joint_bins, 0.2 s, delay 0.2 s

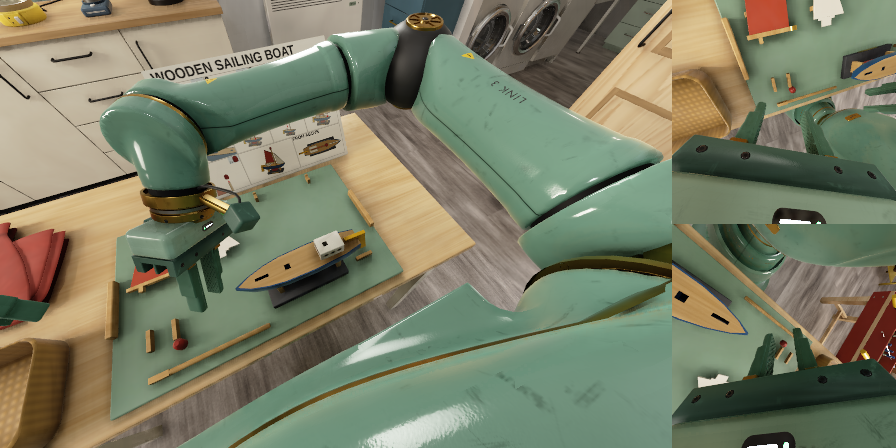R joints 104 7 -92 101 -84 83 9, 324 94 173, -46 28 -84, -68 49 54, 26. L joints 71 71 -42 123 154 -128 74, 383 291 206, -13 -28 -95, -39 -87 31, 50. Torso joints 248. Base. Camera 167 -30 488, 48 -24 -84, -44 -90 0

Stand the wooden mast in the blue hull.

136 107 114 137 88 107 140 60 128 128 128 128 128 128 128 115 128 128 128 128
